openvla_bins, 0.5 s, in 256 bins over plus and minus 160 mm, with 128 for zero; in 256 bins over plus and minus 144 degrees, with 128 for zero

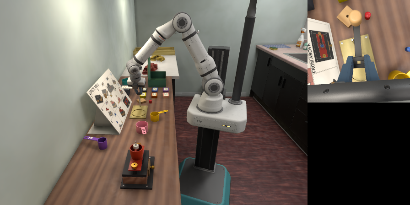R -101 -70 1366, 11 63 77, 98 7 -20, 21. Base. Camera 704, -2 -89 -45

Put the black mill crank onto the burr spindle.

132 159 21 128 126 127 25 128 128 128
